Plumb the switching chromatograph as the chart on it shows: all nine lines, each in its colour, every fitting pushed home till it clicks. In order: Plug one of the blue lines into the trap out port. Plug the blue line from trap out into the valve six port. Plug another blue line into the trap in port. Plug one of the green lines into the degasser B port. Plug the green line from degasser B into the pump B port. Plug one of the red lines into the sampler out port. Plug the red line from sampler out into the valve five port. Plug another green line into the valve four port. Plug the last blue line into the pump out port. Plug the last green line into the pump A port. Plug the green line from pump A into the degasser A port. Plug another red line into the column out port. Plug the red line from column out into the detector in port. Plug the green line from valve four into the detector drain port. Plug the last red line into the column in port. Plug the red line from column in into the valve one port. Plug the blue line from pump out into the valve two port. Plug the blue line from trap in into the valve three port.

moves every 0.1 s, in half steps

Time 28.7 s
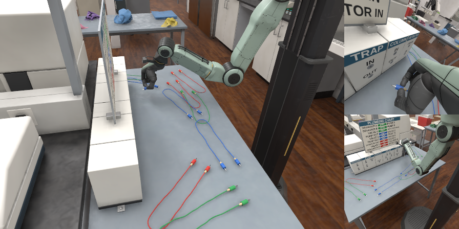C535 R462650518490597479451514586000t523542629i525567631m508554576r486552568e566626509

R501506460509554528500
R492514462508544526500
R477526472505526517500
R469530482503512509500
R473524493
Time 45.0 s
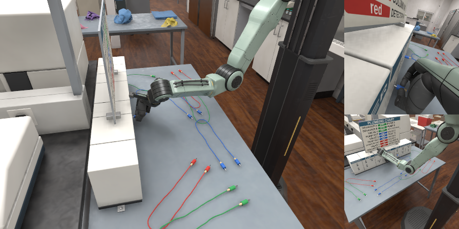C535 R453660468464593495486500599000t523543628i524567631m508554576r487552568e555618485

R479498494
R477498494
R475498494
R477500494
hold
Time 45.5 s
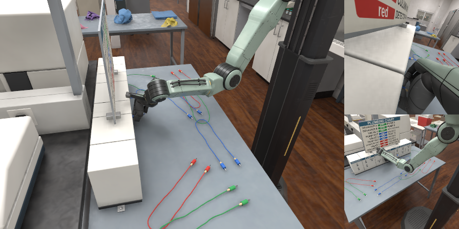C535 R451660468464593496486499599000t520543628i524568632m508554576r487552568e553616484

Rt505522487i505477484r500500499
hold
Rt504517491i504482489
R490502498t501506498i501493497r500500501
R494502499t500499500i500500501r500500501
R500502500i500501500
R508504501500498500500t501499500
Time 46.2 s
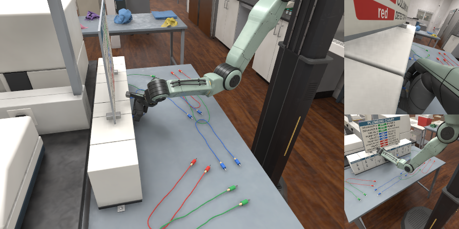C535 R450660468463593495486500599000t519542628i524568632m508554576r487552568e553616484

R516506503499496504500t501499500i500502500
R521506506498492510500t500497500i499503500
R525506508498490514500t501494500i499507499m500499504r500499503
R523506506498492514500t501494500m500499507r500498507
R512504502498496510500t502498501i500503499m500500507r500497508
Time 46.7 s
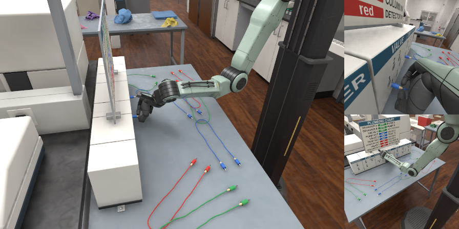C535 R455661469456589491480500598008t521537628i523575631m508553579r487550571e563622489

R502502500t501501500m500500507r500498507
Rt501502500m500500507r500499505
Ri500499500
hold
Rm500500502r500500501
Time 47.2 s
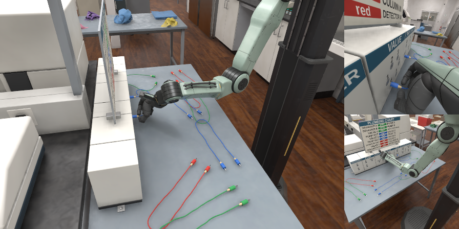C535 R456661469454588491479500598007t522538628i524575631m508553589r487548579e565623490

R502500502
hold
hold
hold
R504492501
R510484502t500498501i500502500
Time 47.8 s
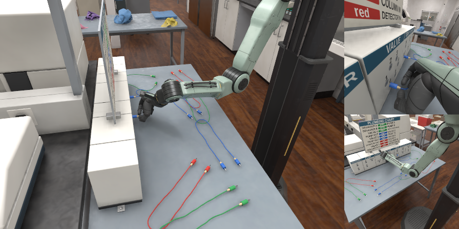C535 R456660469454588491479500598007t522538628i524575631m508553590r487548580e565623490

R520468503500498500500
R529456507500496498500t500498500
R538454515498488489500
R545460522493476481500
R550474529492460474500
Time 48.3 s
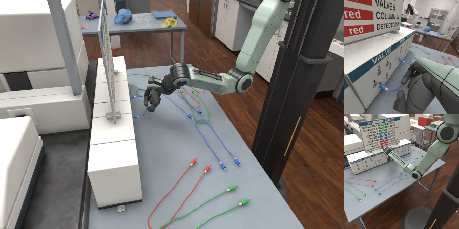C535 R467649473465592482466505594010t522536628i524577631m508553590r487548580e570626494

R551488531491448468500
R553494532491440468500
R555496532493436472500
R558500530494434477500
R558502530493432481500
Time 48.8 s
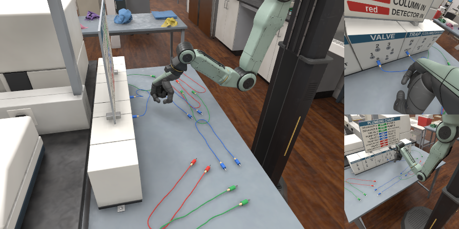C535 R484648481505594467423525559010t522536628i524577631m508553590r487548580e578629505

R556502530493430484500
R555502532492428488500
R554504530491430492500
R552506529490430496500
R552506529489430502500
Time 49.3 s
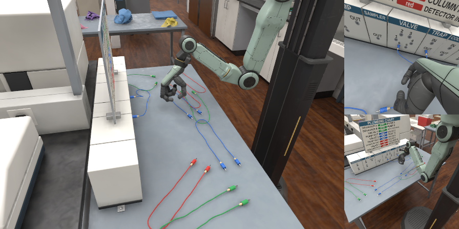C535 R500649489532591474406533497010t522536628i524577631m508553590r487548580e584631511

R554508530484430507500
R554510530482432511500
R554512530481434515500
R552514527478438521500
R550518525476446522500
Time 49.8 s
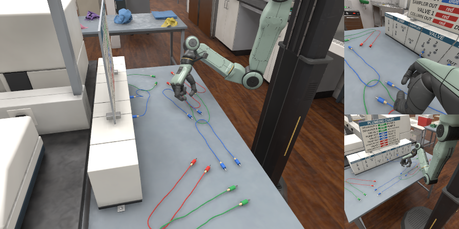C535 R515652497532592478423512437010t522536628i524577631m508553590r487548580e592631514

R537528519480460519500
R522540512488474512500
R511536504495488505500
R504526501
R500514500
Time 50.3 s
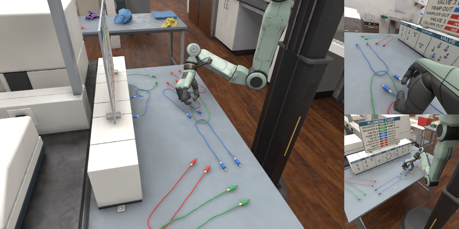C535 R519660499528593475434500425010t522536628i524577631m508553590r487548580e598632513

hold
R500500500500500500500
hold
Rt500499500i500501499
R507502493
R517504485i500501500
R529510473500502500500
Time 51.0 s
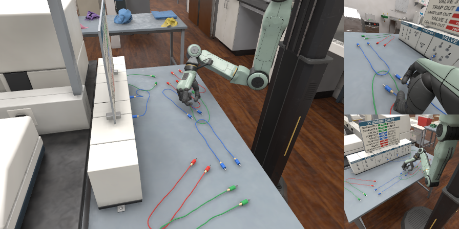C535 R520661498528593475434500425011t522535628i524578630m508553590r487548580e600632512

R536516468
R527530474
R512542488
R505536497
R500522500t500501500i500498500
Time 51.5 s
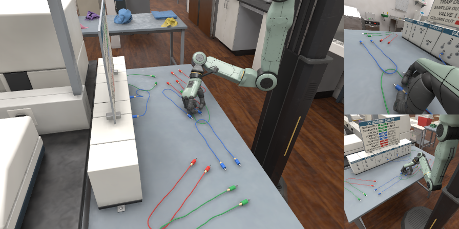C535 R526669492528593475433500425011t522535628i524578631m508553590r487548580e608631510

R500510500t500505500i500495500
R500504500i500495500
Ri500495500
R500500500i501495500
Ri501495500
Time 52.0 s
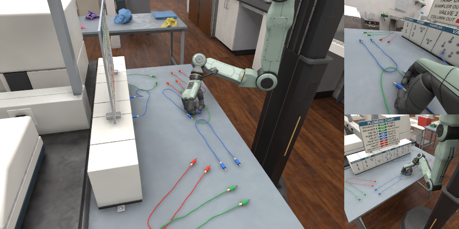C535 R526671492528593475433500425003t522540628i524571631m508553590r487548580e609631509

Rt500501500i501495500
Rt500499500i500499499
Rt500502499i500498498m500500498r500500499
Rt501505497i501496497m500499496r500500496
Rt501506497
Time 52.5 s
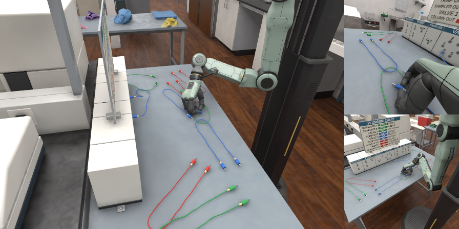C535 R526671492528593475433500425001t522540628i525568630m508553588r487548578e609631509

Rt501506497i501495498m500500496r500500496
R500498500t500504499i500496499m500500496r500500497
R500496500t500505499i500495499m500500496r500500497
R500490500i501495498m500500496r500500497
R500480500t501507498i501493497m500500496r500501497
